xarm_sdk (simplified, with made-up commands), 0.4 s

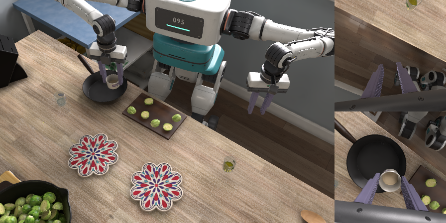R 397 -182 99, 0 1 -100, -21 98 1, 55. L 349 390 128, 0 0 -100, 34 -94 0, 35. Base. Camera 1140 329 978, -60 -22 -77, -37 93 3
right.set_servo_cartesian([397.3, -181.6, 99.1, 179.6, 0.4, -168.0])
right.set_gripper_position(365)
left.set_servo_cartesian([349.3, 390.2, 127.7, 179.7, -0.1, 19.8])
left.set_gripper_position(232)
base.move(0.0, 0.0, 0.0)

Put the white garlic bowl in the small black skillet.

right.set_servo_cartesian([395.1, -234.9, 69.5, 180.2, 0.1, -169.7])
right.set_gripper_position(351)
left.set_servo_cartesian([349.3, 390.0, 127.7, 179.8, -0.2, 19.8])
